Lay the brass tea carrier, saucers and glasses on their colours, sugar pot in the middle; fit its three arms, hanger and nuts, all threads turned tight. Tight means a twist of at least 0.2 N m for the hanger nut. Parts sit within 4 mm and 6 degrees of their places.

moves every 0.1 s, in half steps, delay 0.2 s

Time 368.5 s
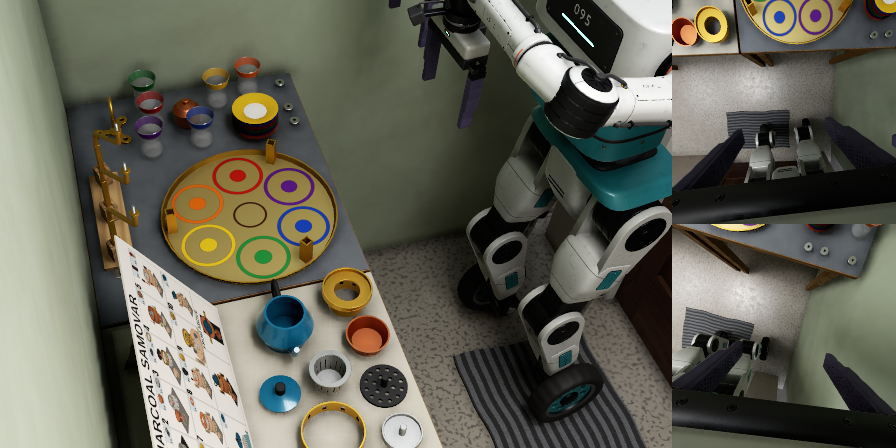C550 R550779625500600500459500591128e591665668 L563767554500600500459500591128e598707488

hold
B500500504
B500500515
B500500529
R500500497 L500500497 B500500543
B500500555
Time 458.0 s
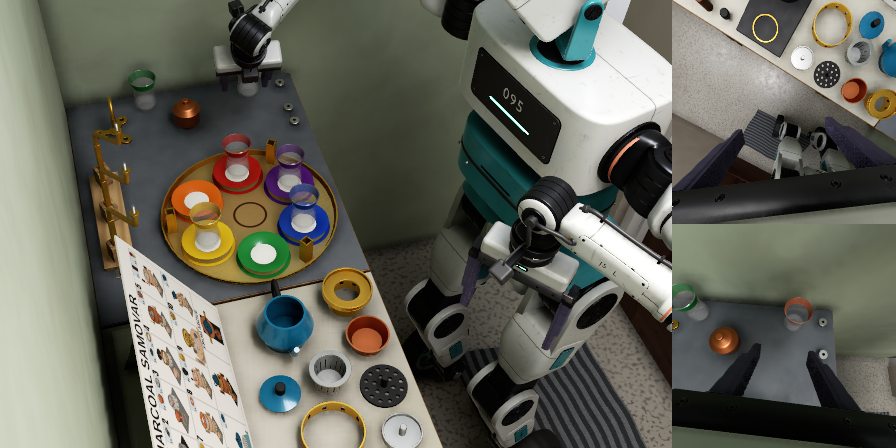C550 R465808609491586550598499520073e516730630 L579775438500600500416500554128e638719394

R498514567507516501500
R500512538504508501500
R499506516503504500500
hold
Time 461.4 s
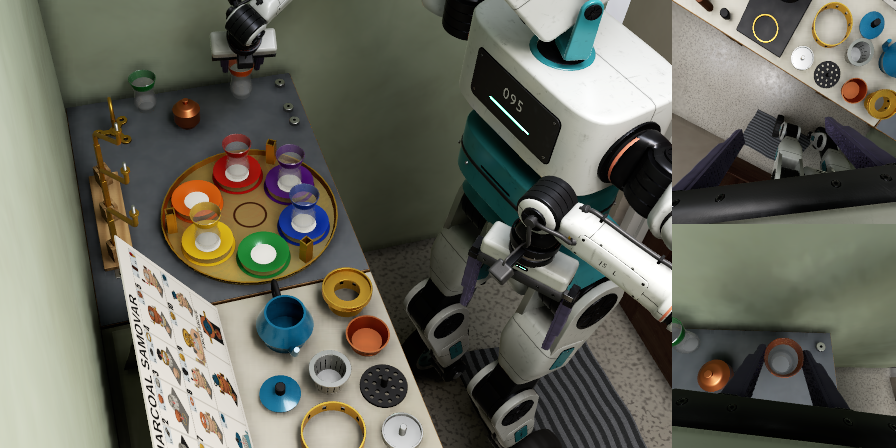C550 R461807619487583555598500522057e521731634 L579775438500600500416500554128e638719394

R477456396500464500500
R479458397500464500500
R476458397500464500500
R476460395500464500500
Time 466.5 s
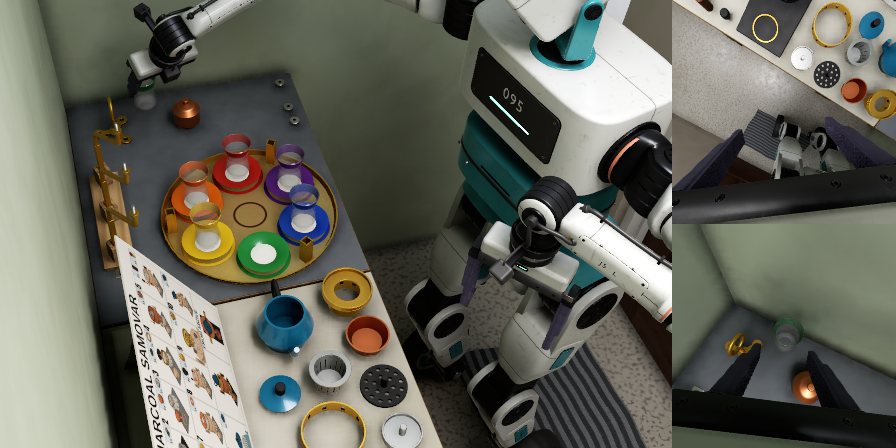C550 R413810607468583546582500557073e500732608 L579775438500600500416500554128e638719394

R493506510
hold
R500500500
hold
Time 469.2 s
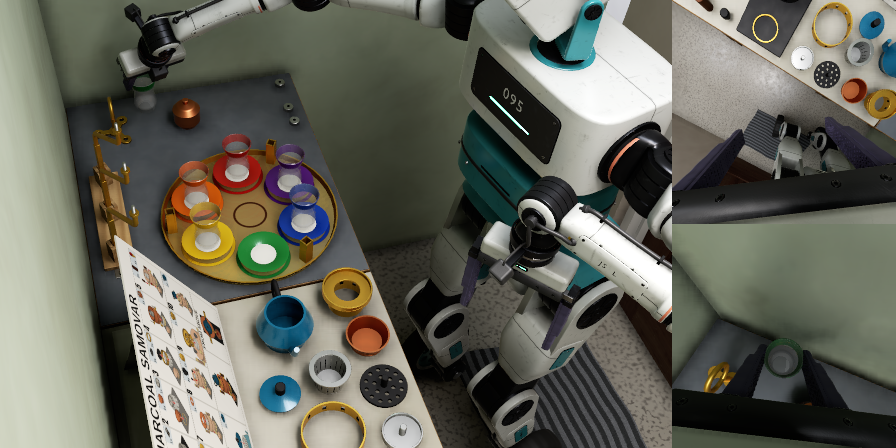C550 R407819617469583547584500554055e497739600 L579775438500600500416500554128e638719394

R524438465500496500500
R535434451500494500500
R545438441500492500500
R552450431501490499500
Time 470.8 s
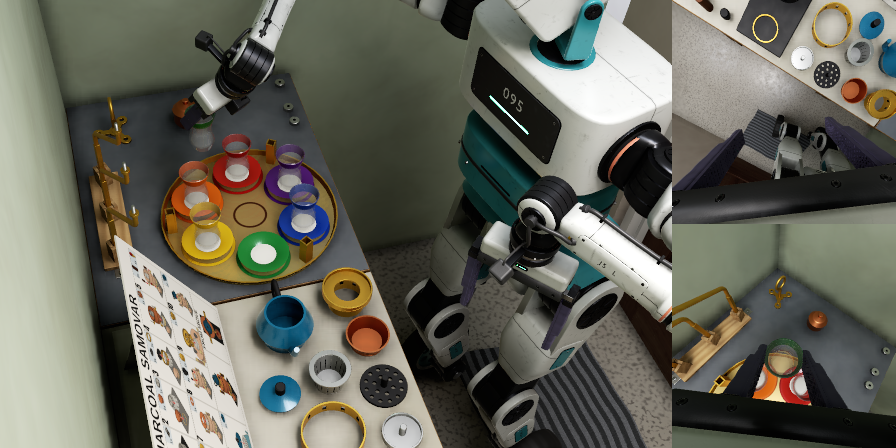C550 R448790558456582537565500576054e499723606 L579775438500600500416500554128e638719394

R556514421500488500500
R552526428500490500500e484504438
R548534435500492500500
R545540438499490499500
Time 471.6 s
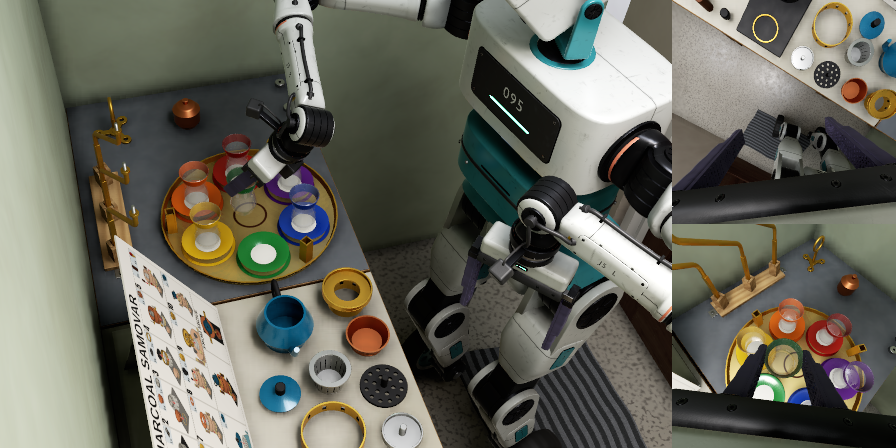C550 R470801526452582529552500585054e492727581 L579775438500600500416500554128e638719394

R535540451499492499500
R525534468500494500500
R514524483
R505512491
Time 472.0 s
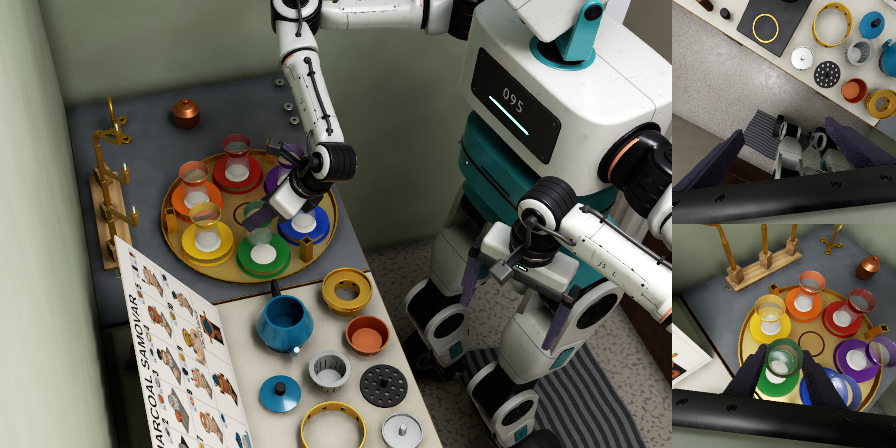C550 R478810515450582527547500588054e492731567 L579775438500600500416500554128e638719394

hold
hold
hold
hold
R499504501
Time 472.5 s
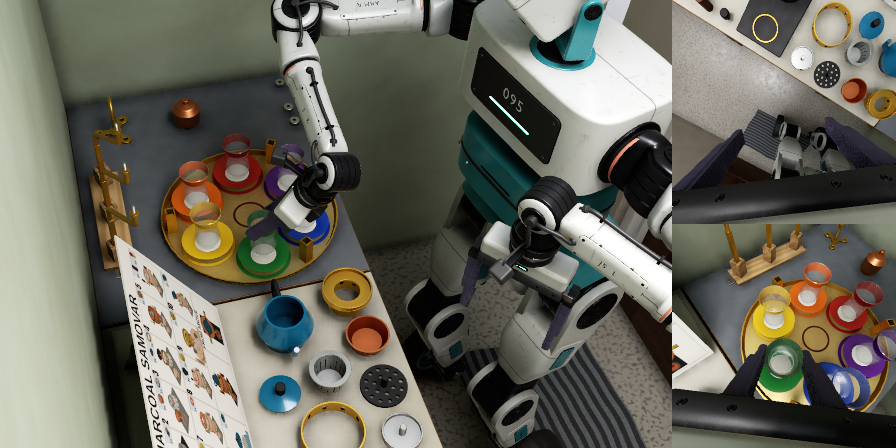C550 R479812513450582526546500589054e493734564 L579775438500600500416500554128e638719394

R499512501
R497516500
R497514500500500500516
hold
R501502501
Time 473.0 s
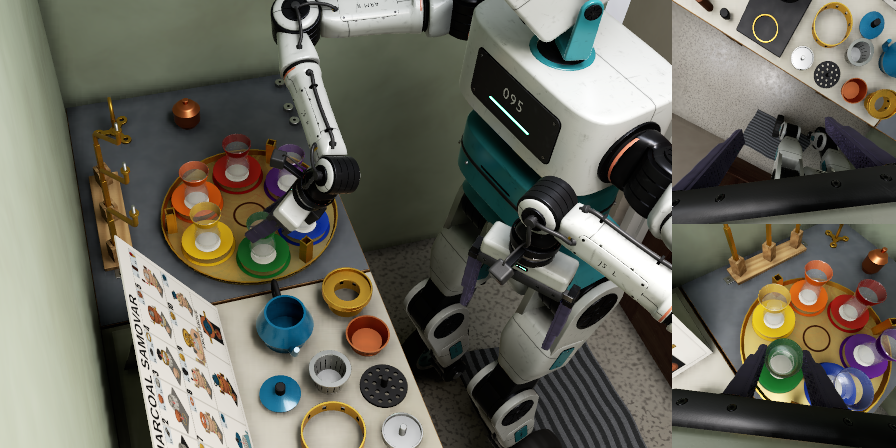C550 R478814513450582526546500589054e493735564 L579775438500600500416500554128e638719394

hold
hold
hold
hold
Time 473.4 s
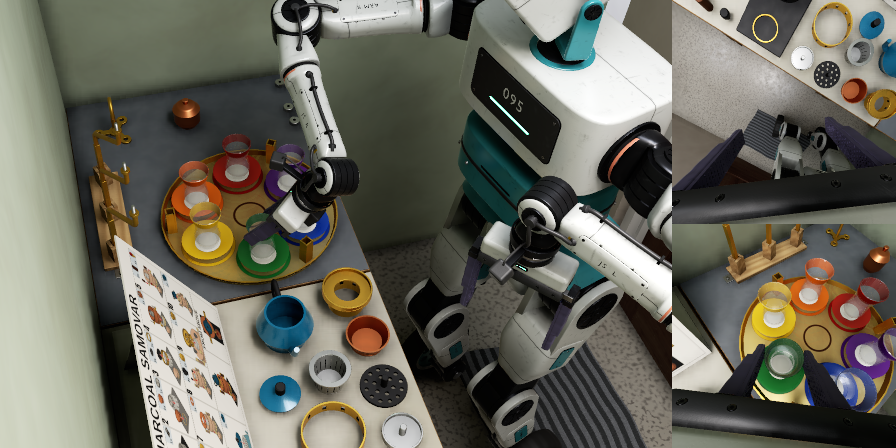C550 R478815513450582526546500589070e493735564 L579775438500600500416500554128e638719394

hold
R504492498
R510482495
R514470497499500499500
R513462504
R494466527497502494500e494474541
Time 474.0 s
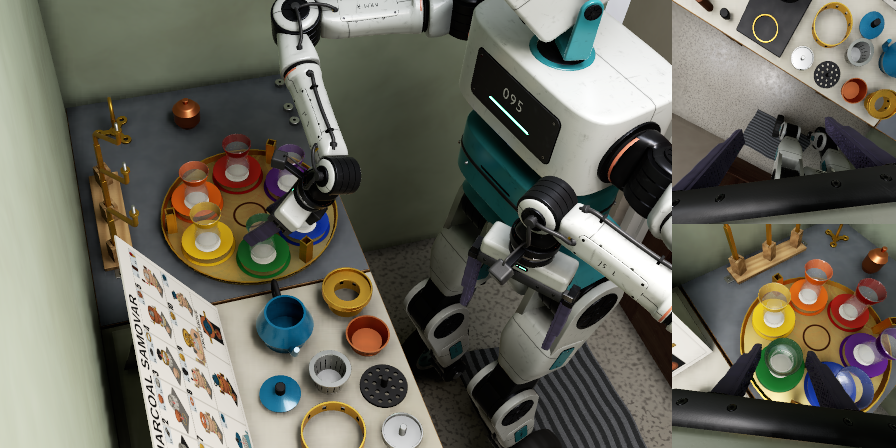C550 R479813513450582526546500589070e493735564 L579775438500600500416500554128e638719394

R475480553495506490500e494476571
R460492575493506487500e499484600
R454498586491506486506
R450498588491508486500
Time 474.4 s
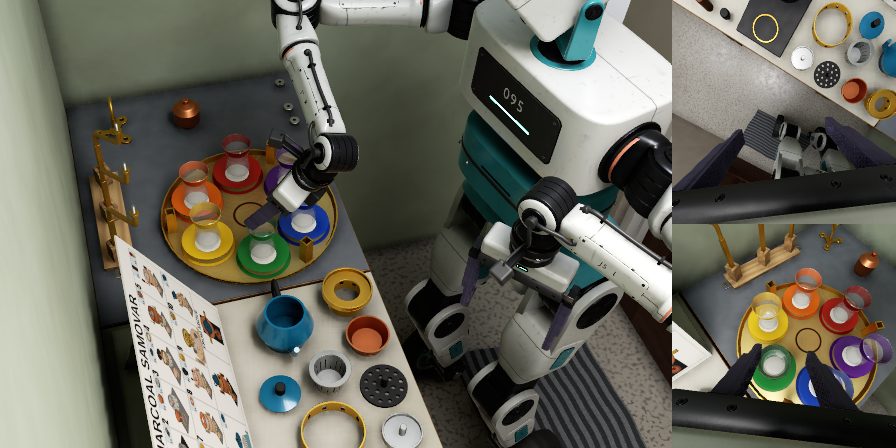C550 R478807519454585525548501588070e492730572 L579775438500600500416500554128e638719394

R450500588491508486500
R450502588493508487500
R452500589493506487500
R452500589492506485500e535494577 Le500500500
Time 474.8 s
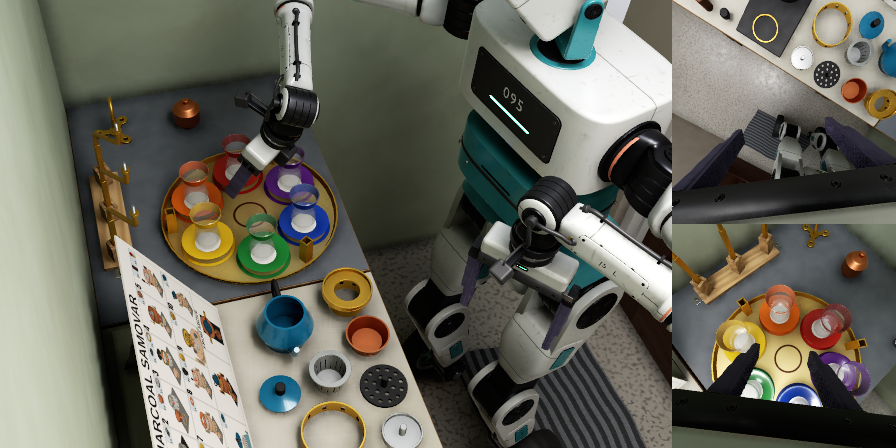C550 R468807538464591521552501585076e496729597 L579775438500600500416500554128e638719394

R450500588492508485500e536492567
R452500586493508487500
R452500586493508487500
R452502586493506487500
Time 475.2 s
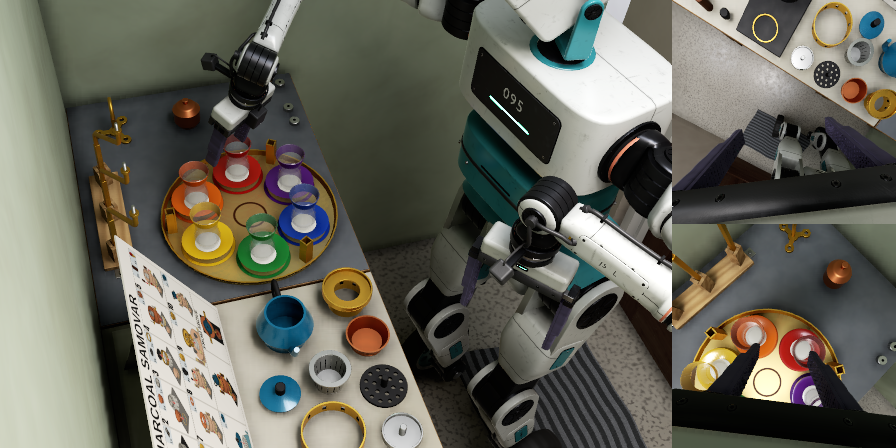C550 R458807557475596516557501582076e504728614 L579775438500600500416500554128e638719394

R452506586493506487500
R452512586491508489500
R453518585491508489500
R453524585491506489500
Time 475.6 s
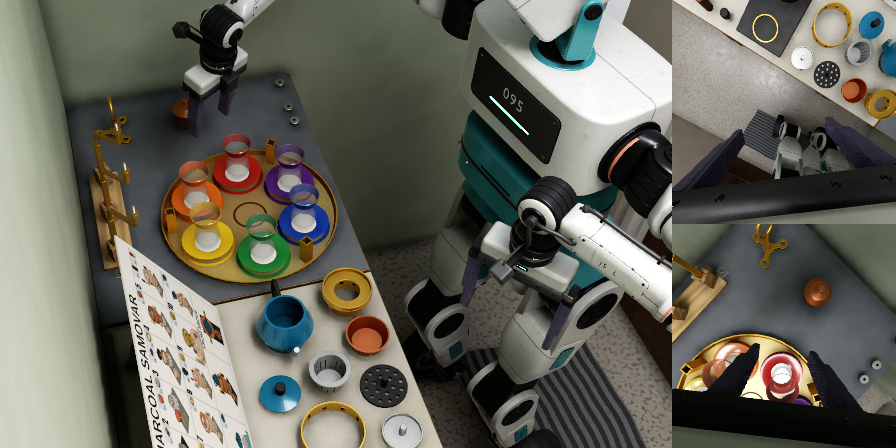C550 R448807577486598511561500579076e509729622 L579775438500600500416500554128e638719394

R453526582491506489500
R458532576493506490500e481506476
R465534563494504492500
R476530540496502496500
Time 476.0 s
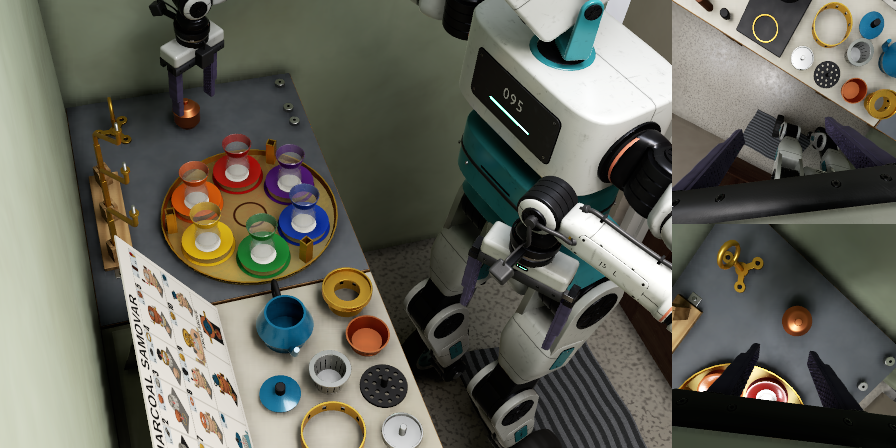C550 R438812595495600503566500576076e509731622 L579775438500600500416500554128e638719394

R488526519499502499500
R496514507
hold
hold
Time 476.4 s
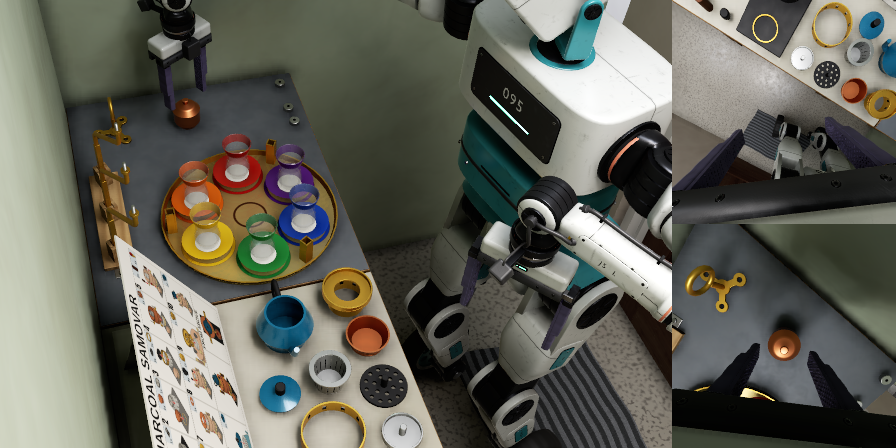C550 R433819605500600499567500574076e505734616 L579775438500600500416500554128e638719394

hold
R500510500
R497522500
R497534500
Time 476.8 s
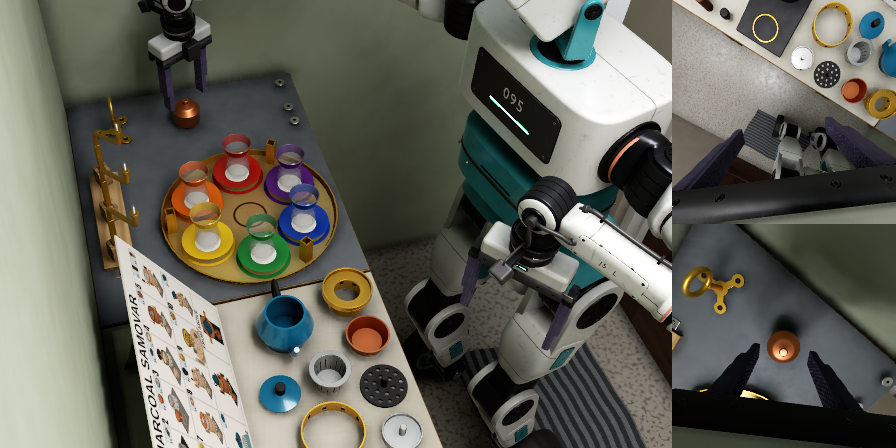C550 R433819605500600500567500574076e505734616 L579775438500600500416500554128e638719394

R499540501
R500542500
R500540500
R500532500
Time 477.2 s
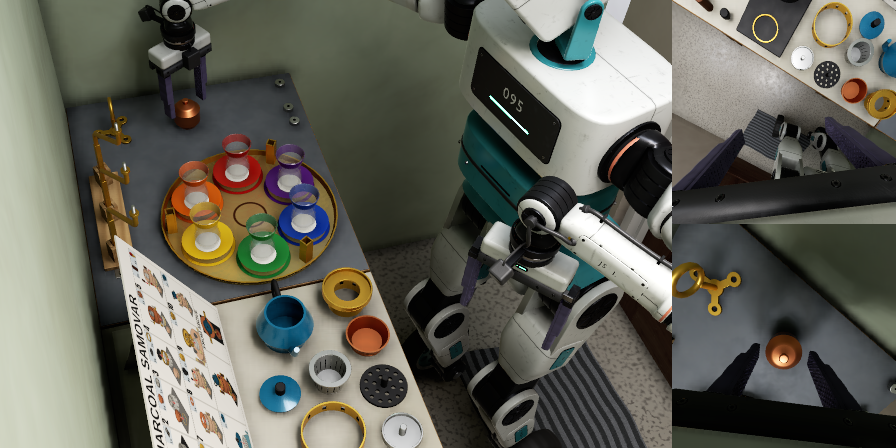C550 R433826605500600500567500574076e504737614 L579775438500600500416500554128e638719394

R500522500
R500512500
hold
hold
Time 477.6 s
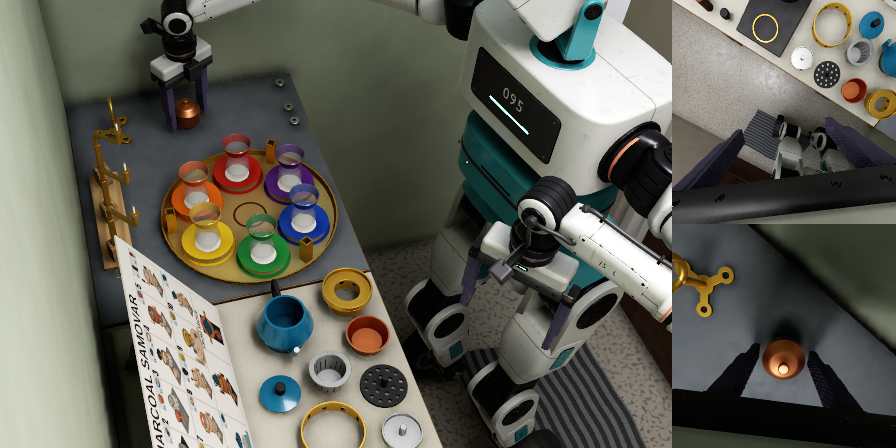C550 R433833605500600500567500574076e503740612 L579775438500600500416500554128e638719394

R500498500500500500477
hold
R500500500
hold
hold
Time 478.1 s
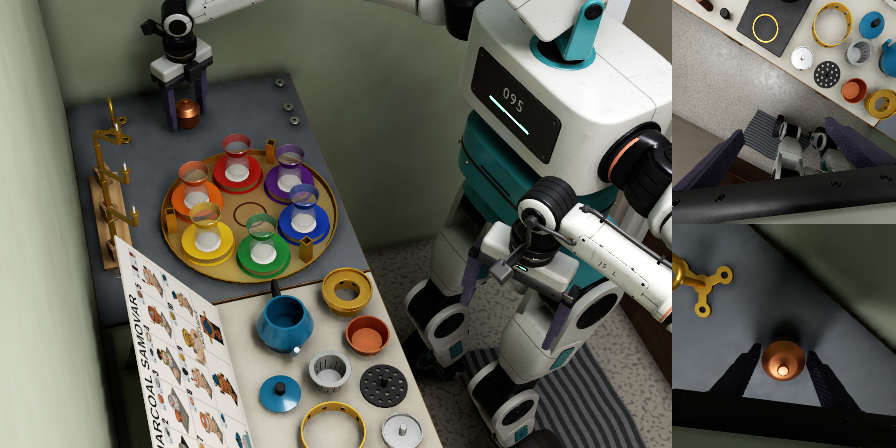C550 R432833605500600500567500574062e503740612 L579775438500600500416500554128e638719394

hold
R500500500500500500493
R500500500500500500504
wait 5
R501490499
R504476493
R513456477
R526442458
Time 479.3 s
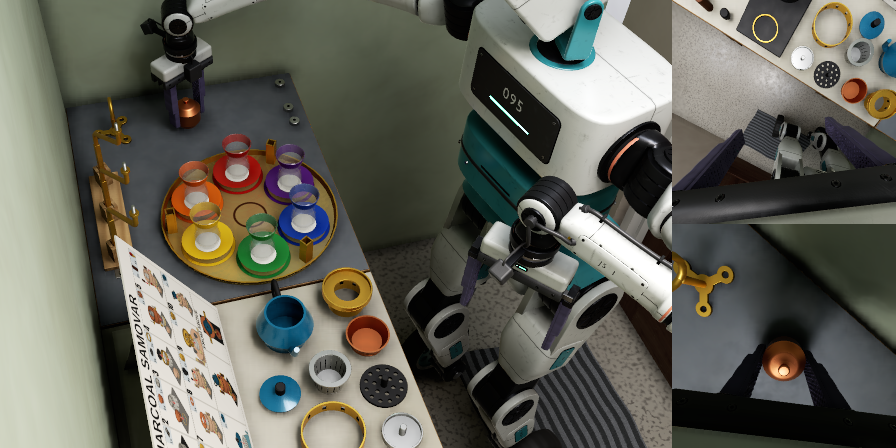C550 R433832605500600500567500574058e503740612 L579775438500600500416500554128e638719394

R538438439e518464533
R546438428
R549438425
R549440422
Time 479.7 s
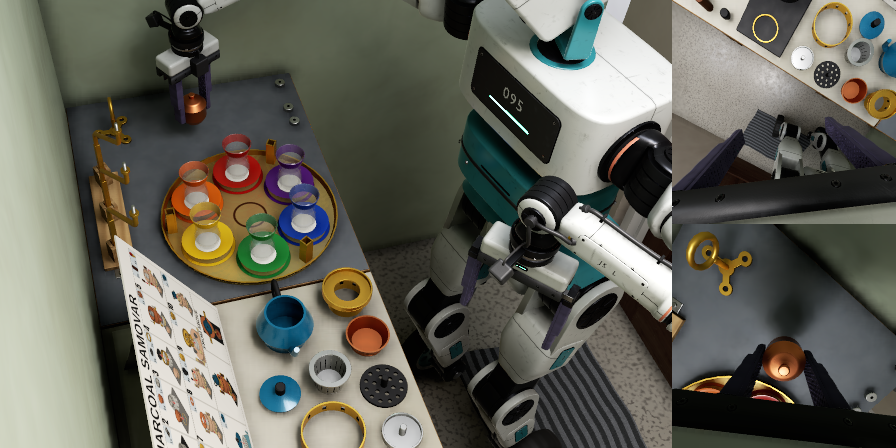C550 R439820594499600500567501574058e507733619 L579775438500600500416500554128e638719394

R550446421
R551454419500500497500
R553468415
R554484411e485490481 Le500502500
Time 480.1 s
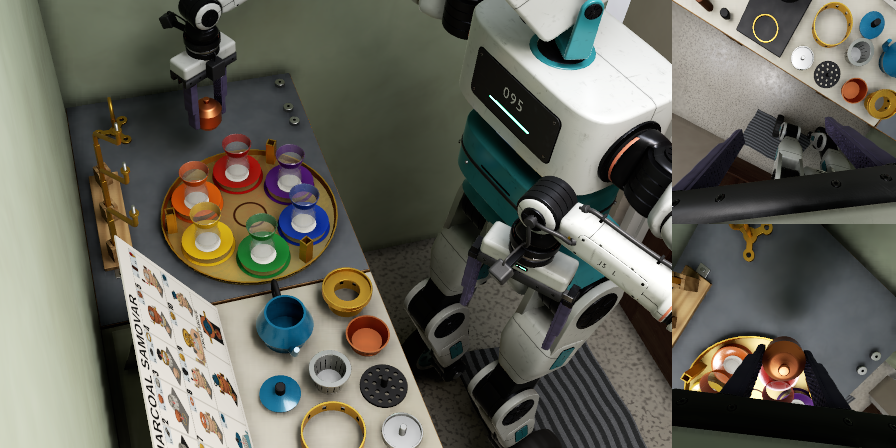C550 R449808577499600500568500574058e509730622 L579775438500600500416500554128e638719394

R555496409e482492475
R555504412e481496471
R549522425e479502467
R541540437
